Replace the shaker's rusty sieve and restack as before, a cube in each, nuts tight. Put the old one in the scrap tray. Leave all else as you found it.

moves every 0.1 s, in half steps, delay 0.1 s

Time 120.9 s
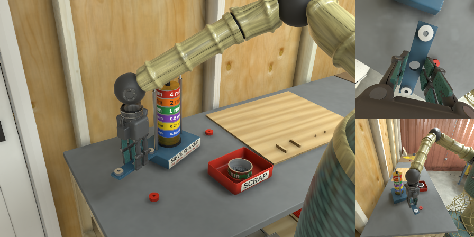C528 R468648466500600500579500438036e575536467

R500436500e517470493
R500436500e516470492
R500436500e513472491
R500434500e513472491
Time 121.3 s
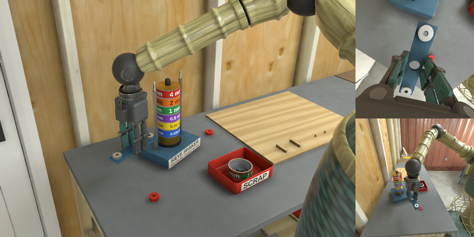C528 R468634466500600500579500438036e578530466

R500436500e513472491
R500436500e511474490
R497436499e512474489
R500436500e512476489
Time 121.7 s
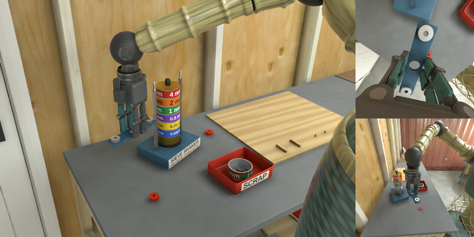C528 R468620466500600500579500438036e581523463

R502436504e512474489
R505436506e516476492
R509440513e520480494
R514446522e521484498
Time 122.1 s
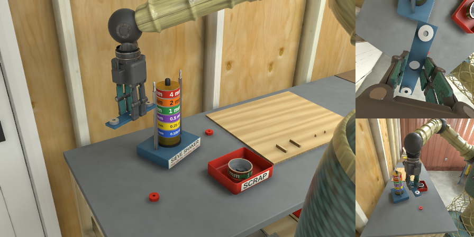C528 R468606466500600500579500439036e584518461

R519458528e523488501
R522468534e525492505
R525476539e526498507
R526484541e525502509
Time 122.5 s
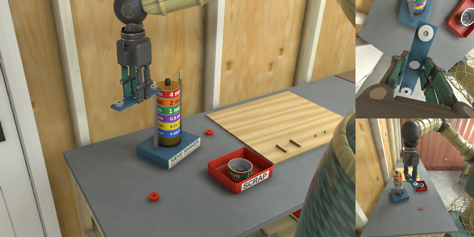C528 R472597472500600500579500439036e589515462

R527492542e526504511
R528496544e526504511
R529498542e524506512
R529500543e524506512
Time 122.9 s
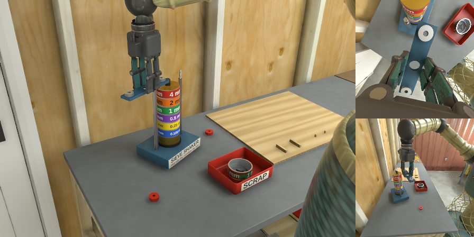C528 R478595482500600500579500439036e595516464

R528500544e523506510
R527500542e523508510
R529498542502502499500e523508510
R529498542
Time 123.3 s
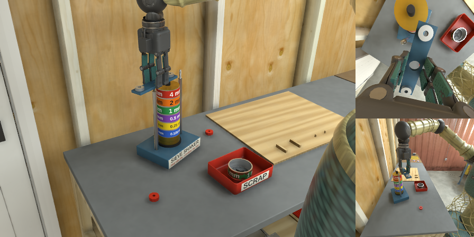C528 R484595492500600500579500438036e600518467

R529498542
R528500544
R528500544
R529498542
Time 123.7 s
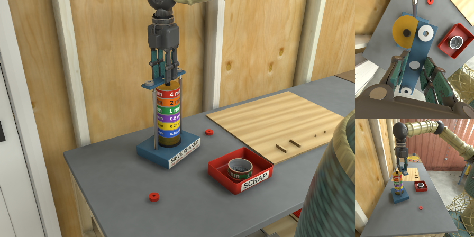C528 R491595501500600500578500438036e605519469

R528498540
R523498535e519512510
R517498527
R511498517
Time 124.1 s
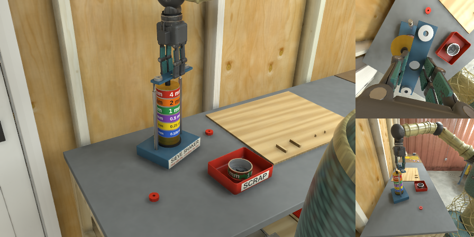C528 R496595510500600500578500438036e609521471

hold
hold
hold
R500500500
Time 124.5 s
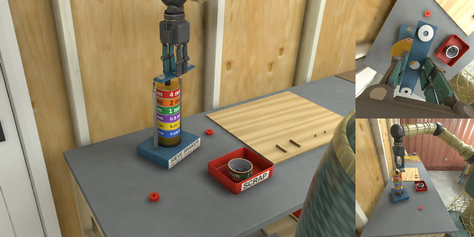C528 R498595512500600500578500438036e610522471

hold
R498498501
R489500508
R479502516500498500500
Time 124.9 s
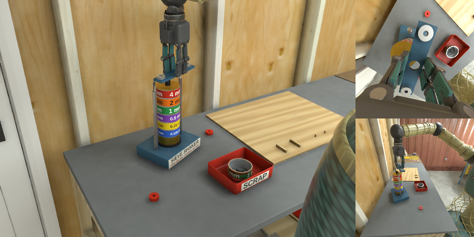C528 R498595513500600500578500438036e609522471

R474504518
R475504517
R485506510
R494508505
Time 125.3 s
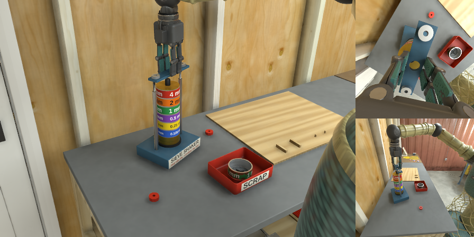C528 R493596516501600500579499439036e603524471

R496506502
hold
hold
hold
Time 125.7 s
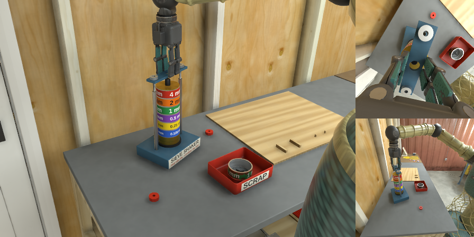C528 R492597517500600500579500439036e602525471

R502500499
R502504499
R500508500
R499508498
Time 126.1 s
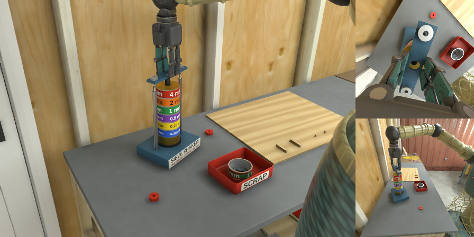C528 R492598517500600500579500439036e602525472

R499510498
R499510498
R500510500
R500508500
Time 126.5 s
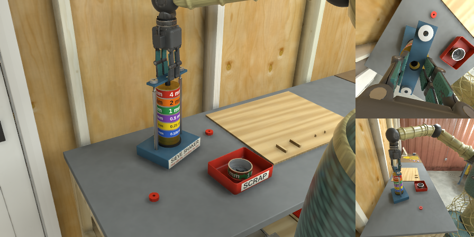C528 R492600517500600500579500439036e602526472

R502508499
R501508497
R499508498e503510505
R499508498
